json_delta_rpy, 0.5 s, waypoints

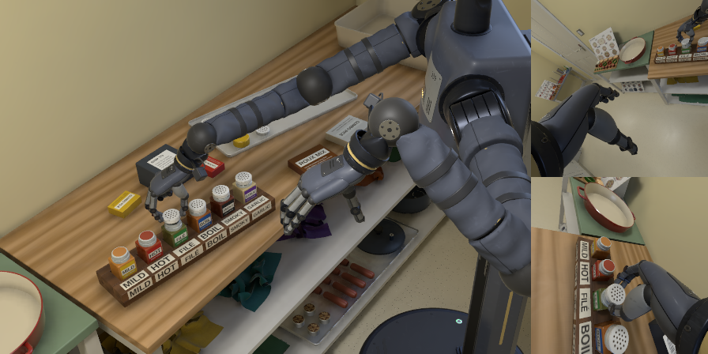R 733 23 132, 0 0 -100, 98 19 0, 38, tips 15 19 124, 24 72 125, 6 72 125, -10 43 56, -22 42 51. L 374 440 463, 0 0 -100, -100 0 0, 96, tips 15 12 123, 21 -106 124, 4 -106 125, -13 -107 122, -28 -104 102. Base. Camera 409 1328 1238, 5 -79 -61, -100 -1 -6

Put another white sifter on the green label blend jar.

{"right": {"position": {"x": 0.4, "y": -1.1, "z": -3.8}, "rotation": {"roll": 0.1, "pitch": -0.1, "yaw": -0.1}, "grip": 0.24, "thumb": {"thumb_x": 0.8, "thumb_y": 11.2, "thumb_z": -1.7}, "index": {"index_x": -0.5, "index_y": -5.4, "index_z": -0.9}, "middle": {"middle_x": -0.1, "middle_y": -5.7, "middle_z": -2.1}, "ring": {"ring_x": -0.1, "ring_y": 0.2, "ring_z": 0.0}, "little": {"little_x": 0.4, "little_y": 0.0, "little_z": -0.1}}, "left": {"position": {"x": -0.1, "y": -0.2, "z": -0.2}}}
